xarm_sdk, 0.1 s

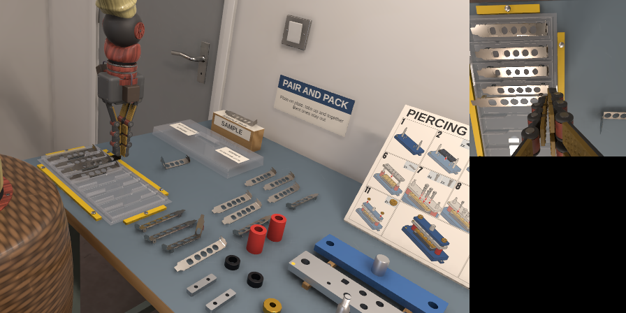R 419 155 61, 0 -1 -100, 100 3 0, 0. Base. Camera -69 -593 485, 70 57 -42, 68 -72 16
arm.set_servo_cartesian([419.4, 155.4, 61.5, -179.9, 0.3, 91.5])
arm.set_gripper_position(2)
base.move(0.0, 0.0, 0.0)

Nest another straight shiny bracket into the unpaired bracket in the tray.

arm.set_servo_cartesian([419.4, 155.8, 60.5, -180.0, 0.0, 90.5])
arm.set_gripper_position(0)
base.move(0.0, 0.1, 0.0)
